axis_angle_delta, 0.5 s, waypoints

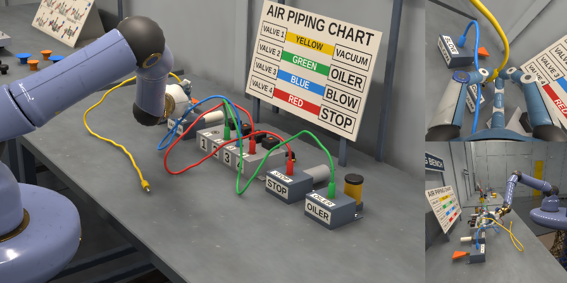R 502 530 108, 44 88 -20, 90 -41 14, 7, tips 0 -14 145, 8 8 143, -2 9 142. Base. Camera 273 -1147 714, 17 90 -40, 98 -18 1

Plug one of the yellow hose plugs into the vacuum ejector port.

position: 0.1 0.0 -0.8; rotation: 0.76 -0.50 -0.40 0.2; gripper: 1.1; thumb: 0.0 2.3 -1.3; index: -2.1 -1.6 -1.7; middle: 1.6 -1.7 -1.5
base: 0.0 0.0 0.0
